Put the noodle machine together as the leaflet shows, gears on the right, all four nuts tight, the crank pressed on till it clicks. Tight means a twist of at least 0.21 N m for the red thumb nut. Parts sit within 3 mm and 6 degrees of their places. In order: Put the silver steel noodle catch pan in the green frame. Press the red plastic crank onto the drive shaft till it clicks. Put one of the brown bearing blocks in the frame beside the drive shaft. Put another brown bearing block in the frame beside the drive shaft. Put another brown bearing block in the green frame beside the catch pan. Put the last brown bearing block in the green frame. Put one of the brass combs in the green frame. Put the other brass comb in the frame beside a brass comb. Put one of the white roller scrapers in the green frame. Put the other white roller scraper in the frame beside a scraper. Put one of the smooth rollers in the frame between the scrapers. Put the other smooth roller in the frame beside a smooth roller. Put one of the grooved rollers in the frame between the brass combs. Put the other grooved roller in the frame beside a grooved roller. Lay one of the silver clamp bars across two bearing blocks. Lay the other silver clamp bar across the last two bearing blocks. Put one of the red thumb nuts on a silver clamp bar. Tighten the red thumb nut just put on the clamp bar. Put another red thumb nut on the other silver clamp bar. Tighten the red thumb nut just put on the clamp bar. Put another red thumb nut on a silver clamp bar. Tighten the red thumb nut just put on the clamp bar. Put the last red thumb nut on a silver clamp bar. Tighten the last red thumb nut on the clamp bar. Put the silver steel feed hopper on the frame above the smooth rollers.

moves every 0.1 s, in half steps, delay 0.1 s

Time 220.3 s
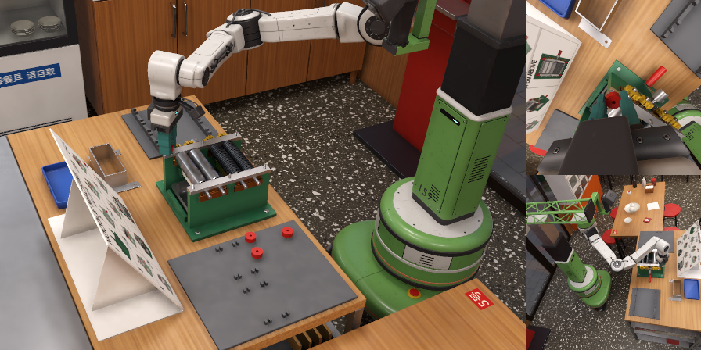C537 R459749596499600500535500594027e504697669

R501502497498614501500
R501502497500614500500e507526492
R499502498497606499500
R499502498498568501500
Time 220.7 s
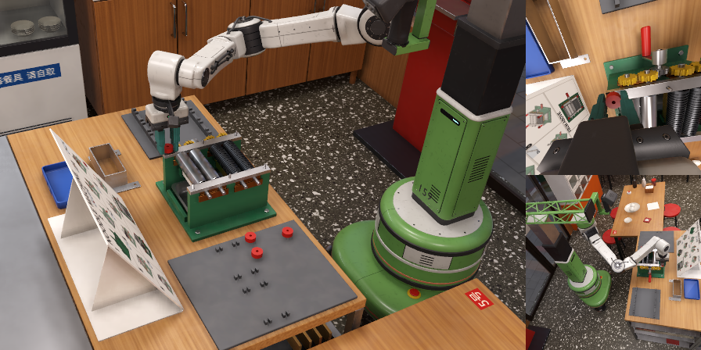C537 R459749596499600500593500537027e506702667

R499502498500528500500
hold
hold
R500500500500500500500
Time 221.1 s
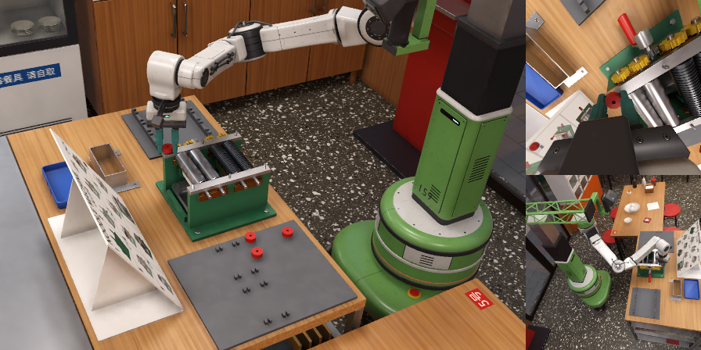C537 R459749596500600500600500507027e506705666

hold
hold
hold
R500500500500500500500
hold
hold
hold
R500500500500500500514
R500500500500500500509
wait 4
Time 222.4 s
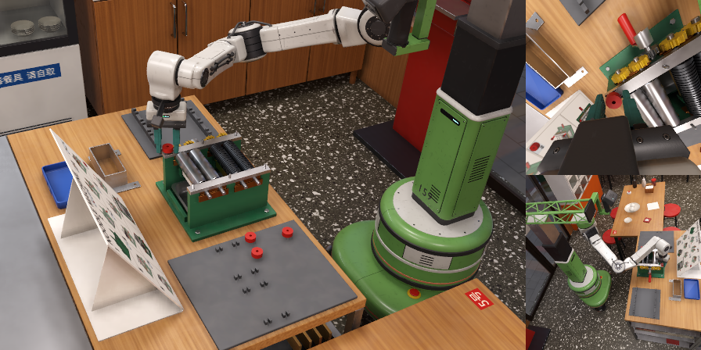C537 R458749596500600500600500506033e506705666

hold
hold
hold
R500498500498468501500e493472513
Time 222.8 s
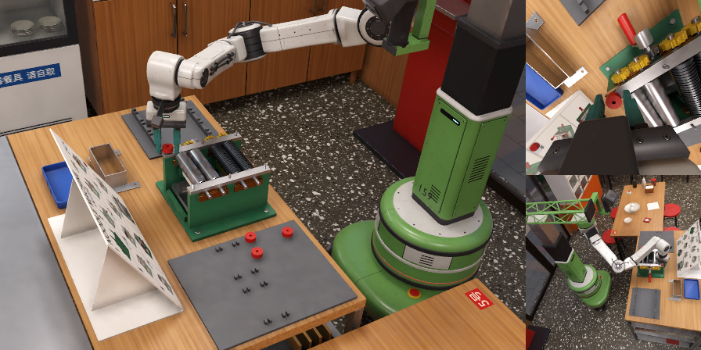C537 R458749596500600500600500506036e506705666

R502500499500420500500e489454517
R500500500500390500500
R501500497500382500500e493470508
R500498500500382500500
